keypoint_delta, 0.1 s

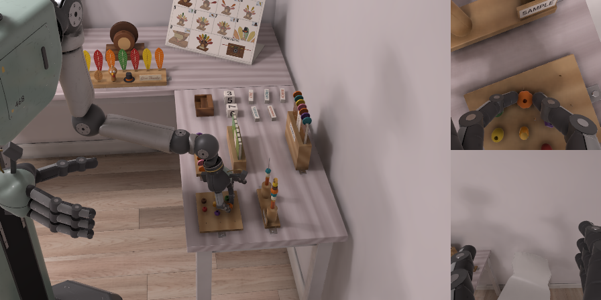R -216 683 693, 98 18 13, 14 -2 -99, 126, tips 0 -75 145, 23 74 147, 0 74 147, -23 74 147. L 46 1302 1277, 32 94 -8, -32 2 -95, 16, tips 0 17 145, 23 -99 132, 0 -17 146, -23 -99 132. Base. Camera 1334, 2 64 76, 100 -3 0

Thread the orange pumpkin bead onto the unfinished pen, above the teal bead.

R500500500500500500500500500 L502479502506499515496500486t500494498i500506505m500507498r500506505 B500500500
